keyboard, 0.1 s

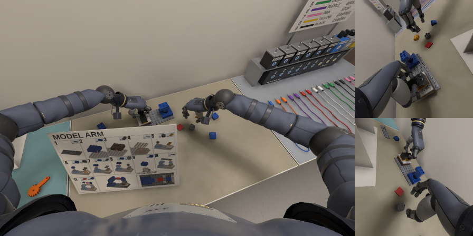R 72 598 386, 0 100 0, -84 0 55, 42, tips 15 19 124, 24 75 125, 6 75 125, -10 40 66, -21 39 60. L -183 633 425, 1 100 1, -91 1 -40, 8, tips 18 -31 105, 18 -63 107, 6 -45 63, -10 -43 56, -22 -42 51. Base. Head 2 57. Camera 691, 0 84 54, 100 0 0

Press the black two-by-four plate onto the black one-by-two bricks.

L> r2 x8
